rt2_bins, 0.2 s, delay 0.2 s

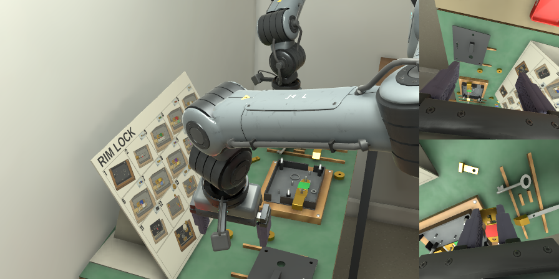R 342 -151 89, 0 0 -100, -25 -97 0, 26. L 321 378 208, 1 -38 -93, 100 1 1, 94. Base. Camera 124 1078 826, 27 -81 -52, -95 -31 -2

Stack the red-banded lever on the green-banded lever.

0 114 156 128 130 128 209 253 128 128 128 128 128 128 0 128 128 128
